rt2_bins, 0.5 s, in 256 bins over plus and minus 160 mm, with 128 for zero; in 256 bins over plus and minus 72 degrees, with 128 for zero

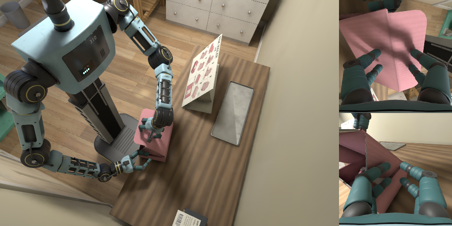R 432 -139 96, 59 80 -15, 78 -60 -16, 18, tips 18 -17 131, 19 17 131, -19 17 131, -19 -17 131. L 381 -33 184, -36 -8 -93, -91 -19 37, 57, tips 19 37 130, 19 -37 131, -19 -37 131, -19 37 131. Base. Camera 668 -311 1113, -24 40 -89, 85 53 0

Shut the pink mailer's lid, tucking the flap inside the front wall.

0 128 128 128 128 128 128 215 128 128 128 128 128 128 128 128 128 128 128 128 126 127 128 129 126 132 123 127 128 128 128 128 128 128 128 128 128 128 128 128 128 128
